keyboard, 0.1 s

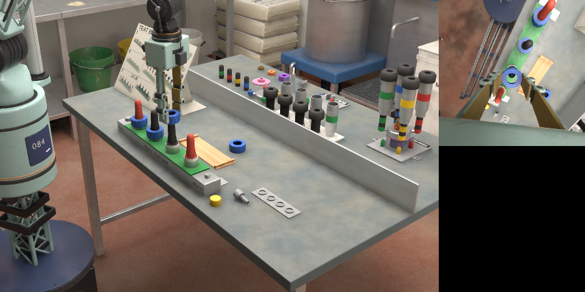R -158 746 1624, 0 100 0, 56 0 83, 54. Base. Camera 939, 0 47 88, 100 0 0

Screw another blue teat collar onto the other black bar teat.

> f6 s1 x3
